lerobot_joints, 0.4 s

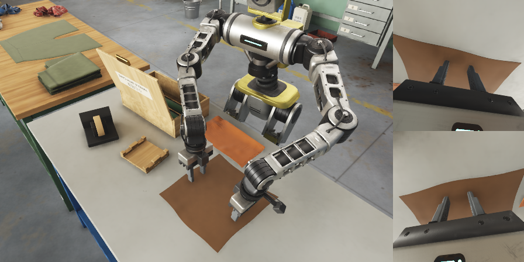R joints 78 -15 -91 34 83 -79 -34, 526 91 21, 1 5 -100, -99 11 -1, 43. L joints 71 41 -76 61 -93 82 -79, 548 292 22, -2 -17 -99, 99 -12 0, 44. Torso joints 378. Base. Camera 1009 524 780, -56 -51 -66, -67 74 0
{"right_j1.pos": 78.1, "right_j2.pos": -15.1, "right_j3.pos": -91.0, "right_j4.pos": 34.3, "right_j5.pos": 83.3, "right_j6.pos": -78.9, "right_j7.pos": -33.8, "right_grip.pos": 39, "left_j1.pos": 71.2, "left_j2.pos": 41.0, "left_j3.pos": -76.1, "left_j4.pos": 61.5, "left_j5.pos": -93.4, "left_j6.pos": 82.4, "left_j7.pos": -78.5, "left_grip.pos": 40, "t1.pos": 378.3, "forward.pos": 0.0, "left.pos": 0.0, "turn_left.pos": 0.0}

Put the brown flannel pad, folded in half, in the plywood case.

{"right_j1.pos": 77.5, "right_j2.pos": -15.6, "right_j3.pos": -91.1, "right_j4.pos": 33.0, "right_j5.pos": 83.0, "right_j6.pos": -78.4, "right_j7.pos": -34.6, "right_grip.pos": 39, "left_j1.pos": 70.8, "left_j2.pos": 40.5, "left_j3.pos": -76.3, "left_j4.pos": 60.9, "left_j5.pos": -93.7, "left_j6.pos": 82.0, "left_j7.pos": -78.6, "left_grip.pos": 40, "t1.pos": 378.3, "forward.pos": 0.0, "left.pos": -0.1, "turn_left.pos": 0.0}
